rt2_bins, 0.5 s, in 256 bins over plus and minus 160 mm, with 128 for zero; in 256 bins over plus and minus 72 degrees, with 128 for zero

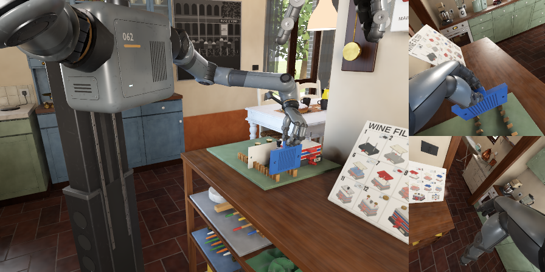R 554 -145 521, 0 0 -100, 100 0 0, 96, tips 17 -13 122, 29 106 123, 6 107 125, -18 107 121. L 440 417 167, -22 -27 -94, -78 63 0, 6, tips 16 -37 123, 25 -59 125, 6 -59 125, -13 -56 121. Base. Camera 569 -582 499, -42 86 -30, 90 43 -3

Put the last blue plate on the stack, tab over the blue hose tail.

0 128 128 128 128 128 128 0 128 128 128 128 128 128 128 128 128 128 128 128 126 136 152 106 152 157 255 128 128 128 128 128 128 128 128 128 128 128 128 128 128 128
